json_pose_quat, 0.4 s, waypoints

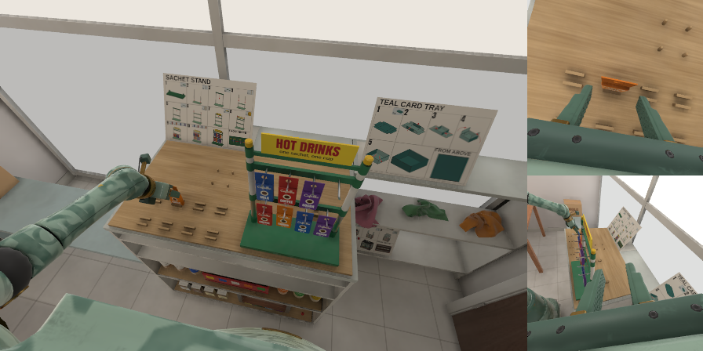R 459 -383 585, 38 84 -40, 90 -22 39, 31. L 486 436 117, 49 0 -87, 0 -100 0, 64. Base. Head 12 50. Camera 89 16 774, 63 13 -76, 21 -98 0
{"right": {"position": [0.459, -0.383, 0.585], "rotation": [0.191, -0.588, -0.594, -0.515], "gripper": 0.031}, "left": {"position": [0.486, 0.436, 0.117], "rotation": [0.000, -0.968, 0.002, -0.252], "gripper": 0.064}, "base": [0.000, 0.000, 0.000], "head": [0.209, 0.871]}

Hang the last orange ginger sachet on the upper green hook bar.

{"right": {"position": [0.460, -0.384, 0.585]}, "left": {"position": [0.504, 0.436, 0.086], "rotation": [0.001, -0.968, 0.001, -0.253]}, "head": [0.200, 0.869]}
